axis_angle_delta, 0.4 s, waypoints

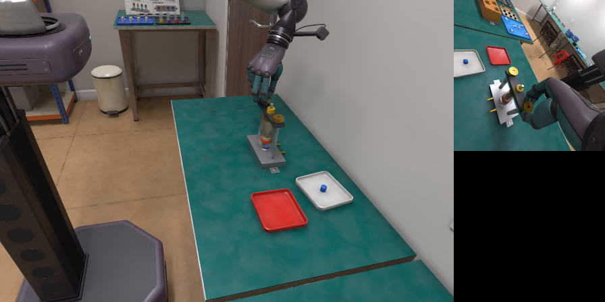R 588 -17 151, 1 1 -100, -77 -64 -2, 19, tips 15 29 124, 23 62 125, 6 63 124, -10 43 56, -22 42 51. Base. Camera 306 -677 485, 21 78 -59, 97 -23 5

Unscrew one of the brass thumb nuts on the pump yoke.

position: -0.1 0.2 0.1; rotation: -0.01 0.00 1.00 62.9; gripper: 0.4; thumb: -0.1 1.5 -0.5; index: -0.1 -0.7 -0.2; middle: 0.0 -0.6 -0.2; ring: 0.0 0.0 0.0; little: 0.1 -0.1 0.0
base: 0.0 0.0 0.0
